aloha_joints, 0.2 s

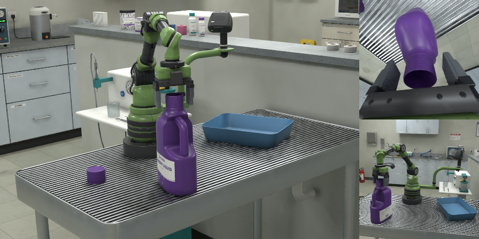R joints 24 36 70 -25 88 -26, 340 -151 261, 0 0 -100, 41 91 0, 84. Camera 1646 -1213 649, -75 62 -25, 64 76 -3
[0.420, 0.622, 1.230, -0.444, 1.530, -0.448, 0.89]

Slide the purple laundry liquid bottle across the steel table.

[0.420, 0.625, 1.227, -0.445, 1.531, -0.448, 1.00]
